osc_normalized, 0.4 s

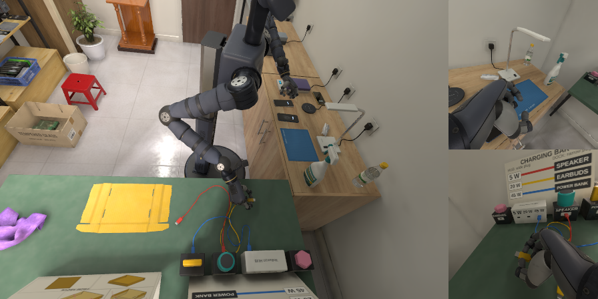R 239 -482 59, 74 13 -66, 18 -98 1, 4, tips 18 33 107, 18 59 108, 6 45 62, -10 43 56, -22 42 50. L 327 179 160, -9 -76 -64, -99 11 0, 13, tips 18 -27 106, 17 -67 108, 6 -44 74, -10 -40 66, -21 -39 60. Base. Camera 86 -864 917, -3 59 -81, 96 23 13

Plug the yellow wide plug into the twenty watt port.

[0.041, -0.058, 0.012, 0.010, -0.029, -0.256, 1.00, 0.000, 0.000, 0.000, 0.000, 0.000, 0.000, 0.000, 0.000, 0.000, 0.000, 0.000, 0.000, 0.000, 0.000, 0.000, 0.000, 0.000, 0.000, 0.000, 0.000, 0.000, 0.73, 0.000, 0.000, 0.000, 0.000, 0.000, 0.000, 0.000, 0.000, 0.000, 0.000, 0.000, 0.000, 0.000, 0.000, 0.000, 0.000, 0.000, 0.000]
